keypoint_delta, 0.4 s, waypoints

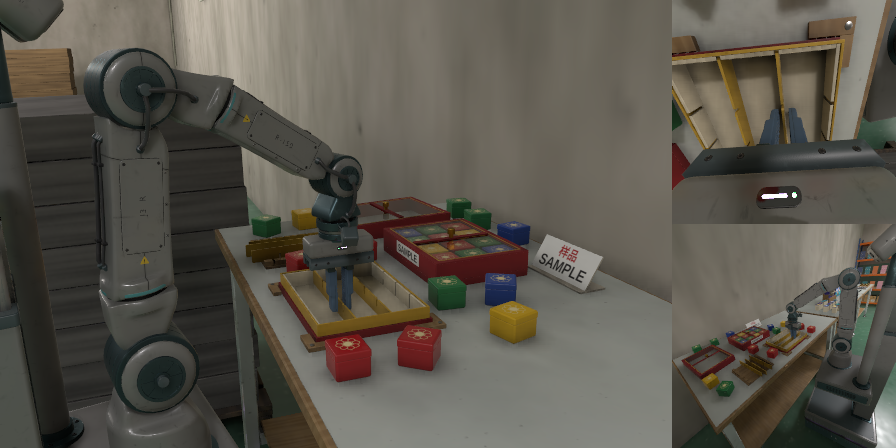R -7 425 1007, 0 100 0, -95 1 -31, 13. Base. Camera 453, -1 27 96, 100 3 0

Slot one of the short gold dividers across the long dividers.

R497471509501499499500499501
